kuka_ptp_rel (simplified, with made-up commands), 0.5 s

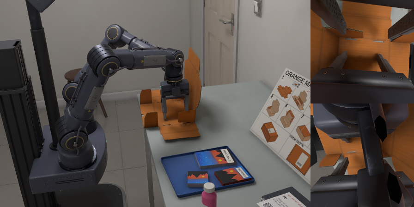R joints -13 28 11 83 -25 78 -59, 488 -121 75, 2 0 -100, 100 -3 2, 80. L joints -14 43 19 81 -9 56 -59, 495 -67 17, -1 -44 -90, -100 4 0, 85. Torso joints 268. Base. Camera 238 -1474 733, 11 90 -42, 99 -15 -6

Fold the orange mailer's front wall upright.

R: PTP_REL {A1 0.06, A2 6.82, A3 -0.40, A4 -16.70, A5 -0.51, A6 8.74, A7 -4.93}
R: GRIP(80.1)
L: PTP_REL {A1 -0.01, A2 -0.04, A3 0.00, A4 0.07, A5 -0.01, A6 -0.04, A7 0.02}
L: GRIP(85.2)
